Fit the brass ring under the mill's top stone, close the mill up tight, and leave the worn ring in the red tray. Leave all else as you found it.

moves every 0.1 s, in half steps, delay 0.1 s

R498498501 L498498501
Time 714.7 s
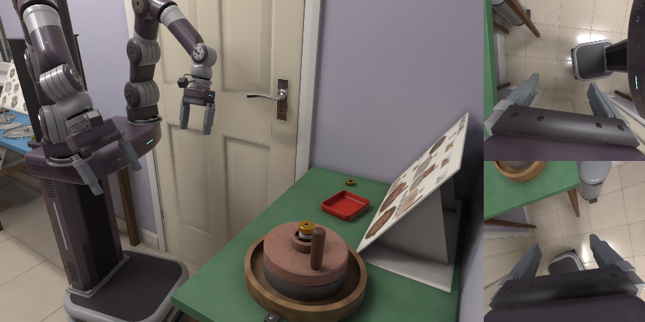C524 R431587417540591488442515420094e378492469 L461588501483596476422502563094e425494550

R498494501 L498496501
R498486501e500488500 L498486501e500488500
R500474503e502474499 L500474503e500474500
R500460503e502462499 L500462503e500462500
R498450501e498458504 L498452501e498458501
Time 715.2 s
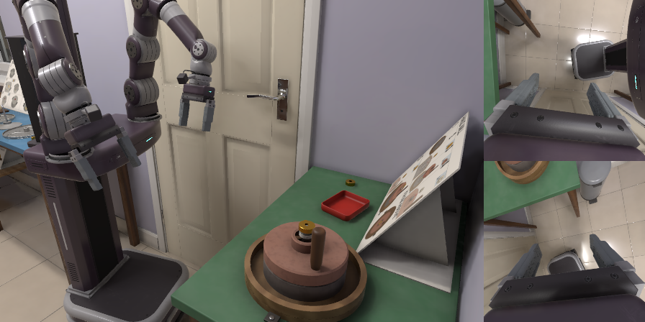C524 R431583417540591488442515420094e378490469 L461584501483596476422502563094e425492550

R498444501e496456505 L500444500e495454504
R500450503e500456503 L498448501e498456501
R501456502e500458500 L498456501e500456500
R500458500e502458499 L498458501e502458499
R498456501e500456500 L498456501e500458500
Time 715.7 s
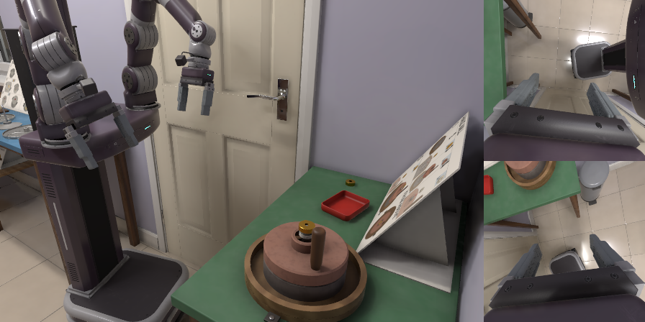C524 R431571417540591488442515420094e377478470 L461572501483596476422502563094e424480550

R497456502e500456500 L500456503e500458500
R498454501e500458500 L500456503e500458500
R498456501e500458500 L498456501e500458500
R500458503e500458500 L498458501e500458500
R500460503e502458499 L498460501e502458499
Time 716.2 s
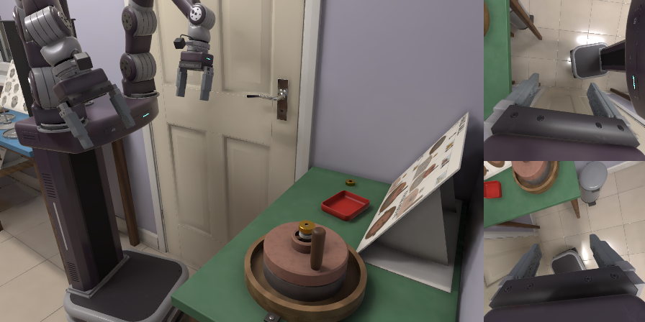C524 R431559417540591488442515420094e377467470 L461560501483596476422502563094e424469550

R500456500e500458500 L498456501e500456500
R500454500e500458500 L498456501e500456500
R498454501e500456500 L500456503e500458500
R498462504e502458496 L500462503e503460498
R498472501e505462494 L498472501e506462495
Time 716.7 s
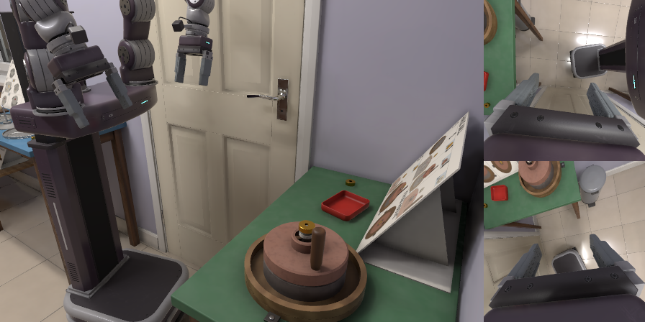C524 R431548417540591488442515420094e377456470 L461549501483596476422502563094e424458550

Re504478495 L498486501
R500494500
hold
hold
hold
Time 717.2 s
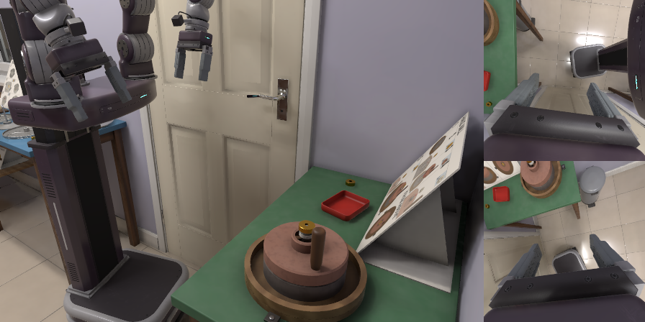C524 R431546416540591488442515420094e378451469 L461547501483596476422502563094e425453550

hold
B504499498
B513495495
B525491490
B537487485
B547483481
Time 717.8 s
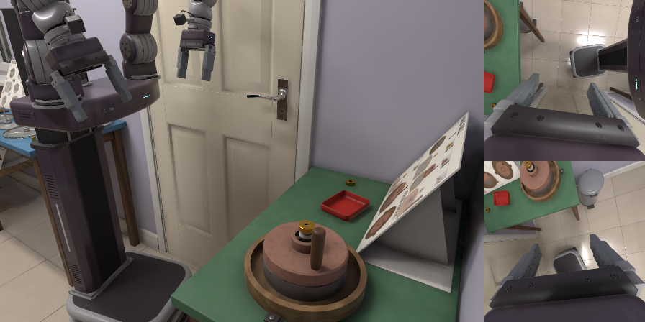C524 R433545412540590487440515421094e381451466 L465546495483596476424502565094e430453545

B554480478
R502500499 B560478476
L499498498 B562477475
B562476475
B559478476
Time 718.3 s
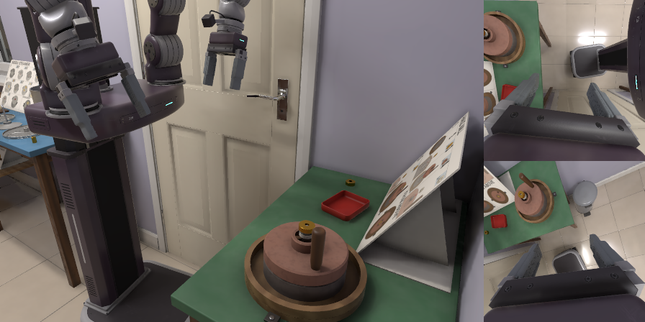C524 R449546386539591484434515427094e399451446 L487547466480596478429502571094e454453521

B554480478
B547483481
B537486485
B526491489
B514495494
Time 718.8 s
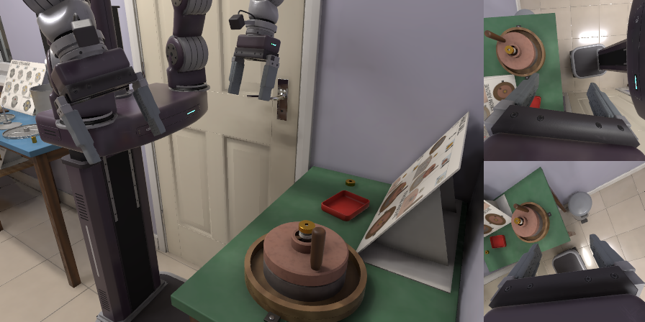C524 R459546363537591481429515431094e414451426 L503547441479596480434501575094e475453497

hold
hold
hold
hold
hold
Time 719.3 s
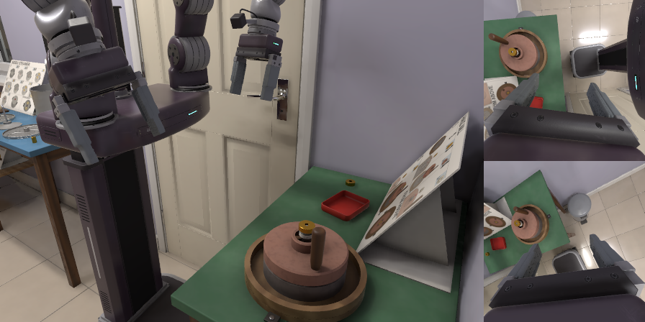C524 R459546362538591481428515432094e416451423 L503547440479596480435502576094e477453494

hold
hold
hold
R518508511505492504460 L514518505496482505460
R543522520510482507460 L534540505492460509460
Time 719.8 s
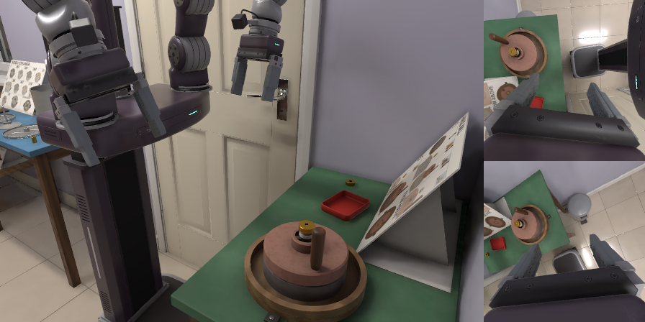C524 R459546362537591481429515432092e416451423 L504547439479595479434502575094e478453493

R570538527514472512476 L558566507487436512460
R590546533516466515500 L576582508487420512488
R599548538516462518500 L584590512490414510500
R599548538513464518500 L586592515495416504500
R598546537508466517500 L583596517500418497500
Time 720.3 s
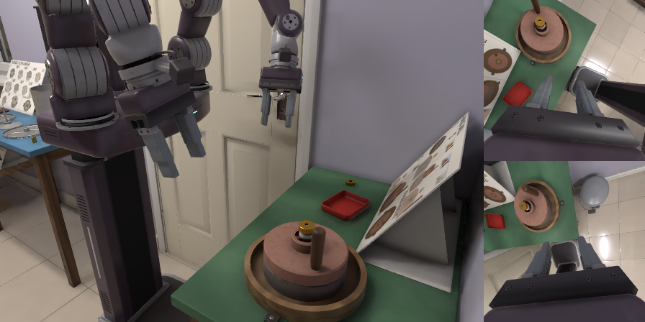C524 R480557369526596503448517416053e429455409 L521567440488591460402497522046e491459490

R596546535504468515500 L576594521504424495500
R596548535500470513500 L557580519506446495500
R596548535497472512500 L538560517506468495500
R597550532494476512500 L519530508505484496500
R596552531491478512500
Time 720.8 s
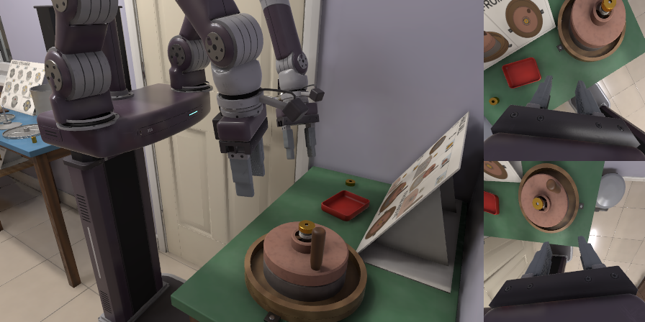C524 R506570377509599509470511405053e453467402 L536588443509592463404499473046e504471483

R593554527488480511500 L500498500
R589554525487482510500
R574550522489486506500
R554538515493492500500
R526520508
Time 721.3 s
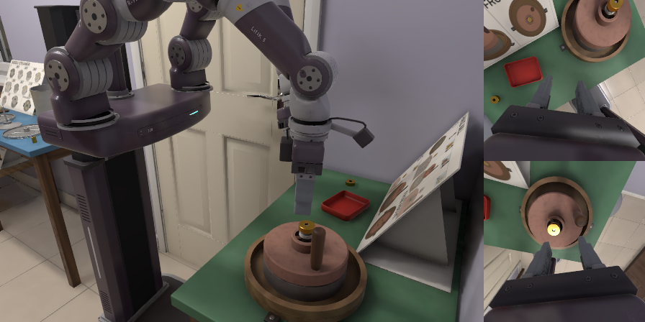C524 R528583383498600501484501401053e475486404 L537588443511593464404500472046e504472482

R508506504
hold
hold
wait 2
R497498500
hold
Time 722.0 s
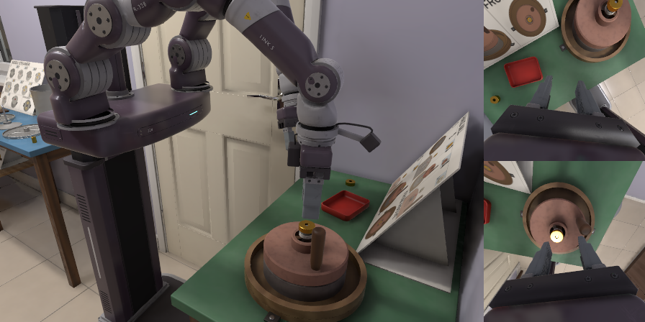C524 R531585383499600500484500401053e477489405 L537588443511593464404500472046e504472482

R496496501
hold
hold
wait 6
R500514510499496498500
R500532520499494498500
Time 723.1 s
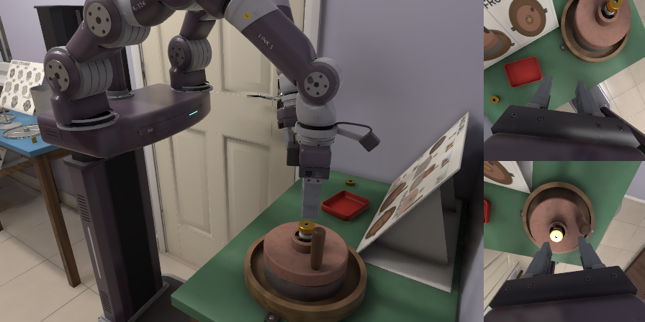C524 R531585383500600500485500401053e477489405 L537588443511593464404500472046e504472482

R501552524500494500500
R502560523500496500500
R501554514
R496540505
R497522502
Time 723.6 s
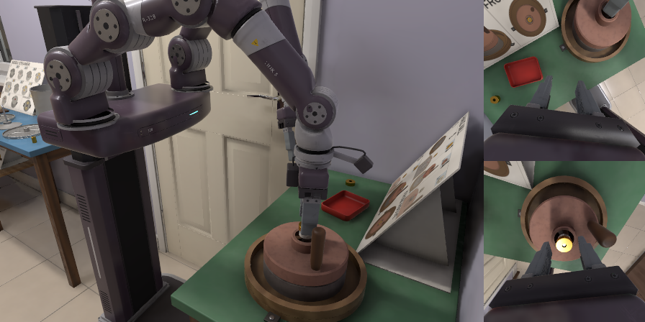C524 R531599388499600500488500401053e481496406 L537588443511593464404500472046e504472482

hold
hold
R499498498500498500460
R499498498500498500460
R498498501500500500468
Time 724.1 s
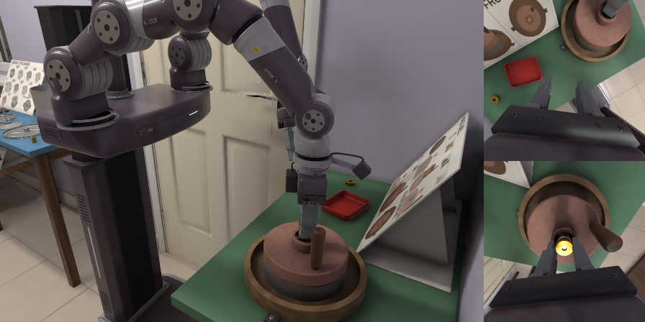C524 R531601388500600500489500401030e482498406 L537588443511593464404500472046e504472482

hold
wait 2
R498498501500492497500
R498498501502454499500
R498498501500410500500
R498498501500388500500
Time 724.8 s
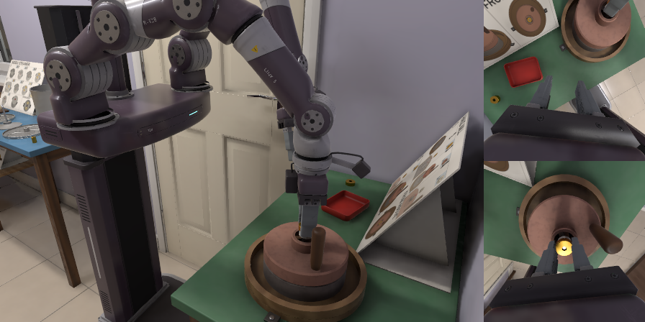C524 R531601388500600500501500400029e482498406 L537588443511593464404500472046e504472482

R498498501500384500500
R497498500500386500500
R497498500500386500500
R498498501500384500500
R498498501500384500500
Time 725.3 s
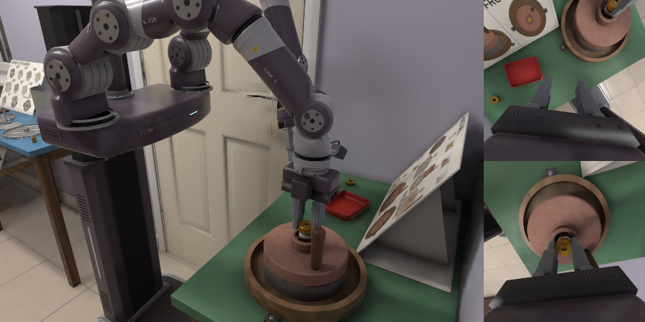C524 R531601388500600500586500449029e481498406 L537588443511593464404500472046e504472482

R498498501500386500500
R498498501500386500500
R498498501500386500500
R498498501500386500500
R497498500498384501500
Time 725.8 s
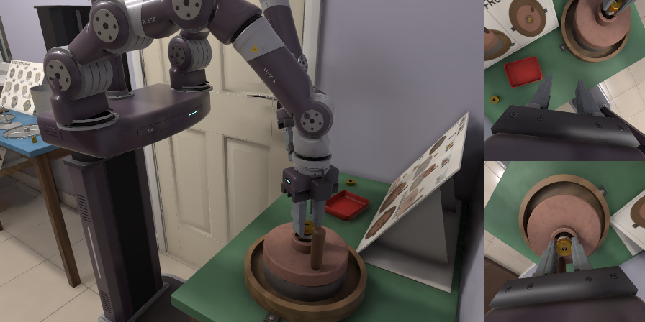C524 R531600388501600500582500557029e481498406 L537588443511593464404500472046e504472482

R497498500498384501500
R498498501500386500500
R498498501500386500500
R498498501498386501500
R498498501498386501500
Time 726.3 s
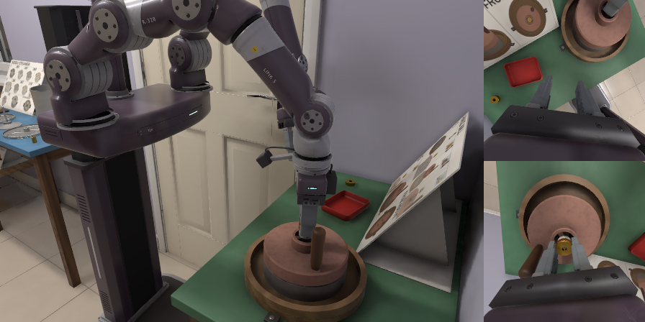C524 R531600388500600500502500600029e481498406 L537588443511593464404500472046e504472482

R498498501500384500500
R498498501500384500500
R497498500500384500500
R498498501500386500500
R498498501500386500500
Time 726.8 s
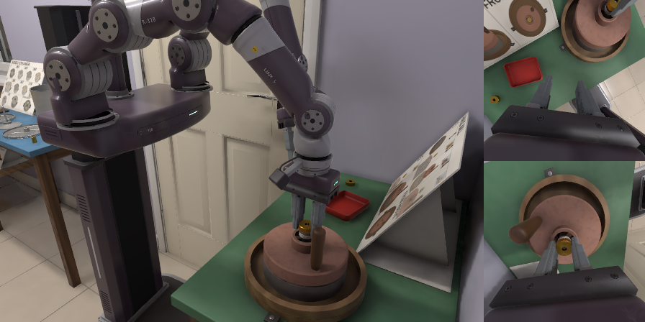C524 R531600388500600500415500552029e481498406 L537588443511593464404500472046e504472482

R498498501500384500500
R498498501500386500500
R498498501500386500500
R498498501500384500500
R498498501500392500512
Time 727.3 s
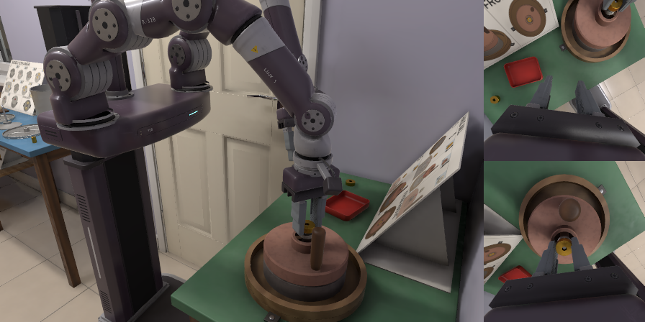C524 R531600388500600500412500453029e481498406 L537588443511593464404500472046e504472482

R498498501500432500500
R497498500500484500500
R497498500500544500500
R497498500499590498500
R498498501499610498500
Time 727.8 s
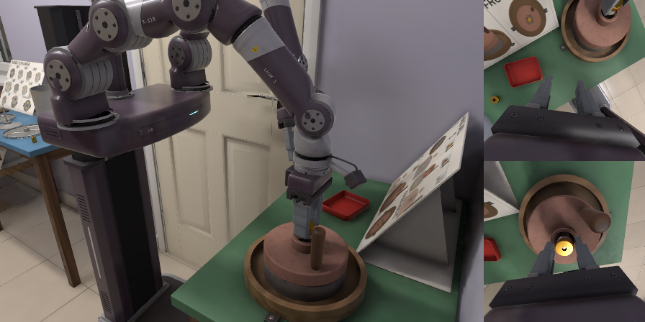C524 R531600388500600500435500424041e481498406 L537588443511593464404500472046e504472482

R498498501500614500500
R498498501500616500500
R498498501500616500500
R498498501500614500500
R497498500500614500500
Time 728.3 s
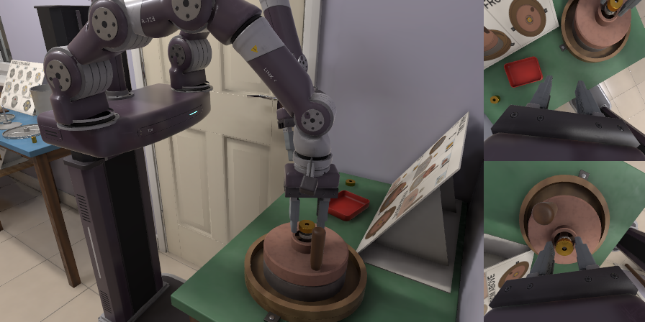C524 R531600388500600500401500516041e481498406 L537588443511593464404500472046e504472482

R497498500500614500500
R498498501500614500500
R498498501500614500500
R498498501500614500500
R498498501500614500500
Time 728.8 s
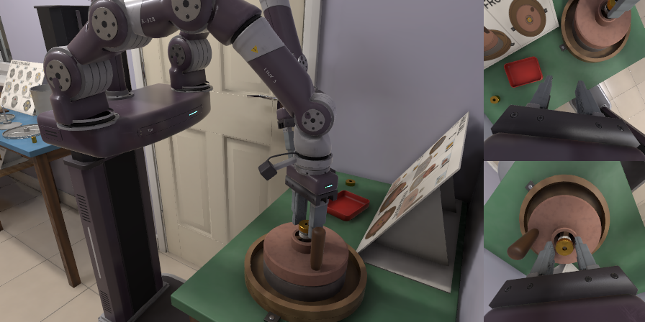C524 R531600388500600500463500593041e481498406 L537588443511593464404500472046e504472482

R498498501500614500500
R497498500499614498500e506496498 Le500502500
R497498500499616498500
R497498502500616500500
R498498501500614500500
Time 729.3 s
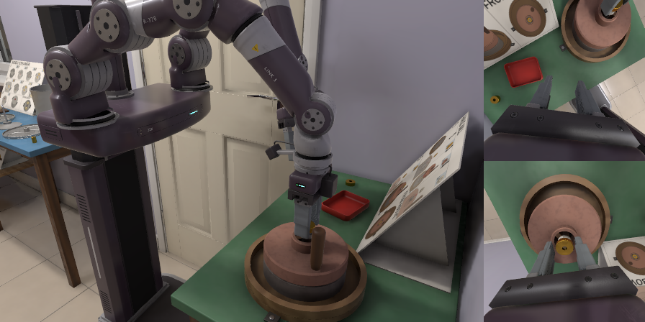C524 R531600388500600500561500579041e482497406 L537588443511593464404500472046e504472483

R498498501499614498500
R498498501499614498500
R498498501502614499500
R497498500502614499500
R497500500500614500500
